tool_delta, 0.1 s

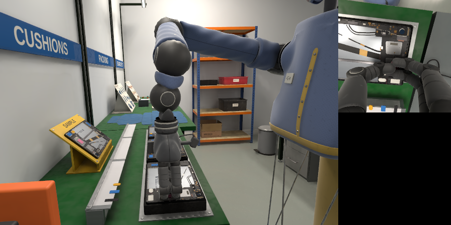R -11 323 529, 0 100 0, 12 0 -99, 0, tips 0 -10 157, 15 4 158, -15 4 158. Base. Camera 1163, -1 18 98, 100 3 0

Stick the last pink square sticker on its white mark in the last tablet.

R500500496t500502499i500498499m500498499 B500500500
